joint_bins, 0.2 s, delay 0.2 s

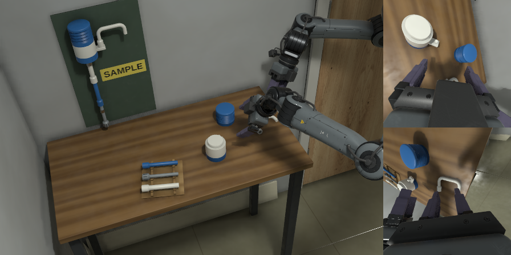R joints -5 15 1 106 -70 -53 -56, 425 -177 879, 35 36 -87, -64 -59 -50, 36. L joints 22 13 -52 86 -16 -51 76, 531 -42 879, 54 -33 -77, -6 -93 36, 94. Torso joints 536. Base. Camera 511 1101 1947, 12 -71 -69, -99 -10 -7

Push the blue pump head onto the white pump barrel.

132 112 135 123 130 109 166 99 137 128 119 124 125 136 114 255 128 128 128 128
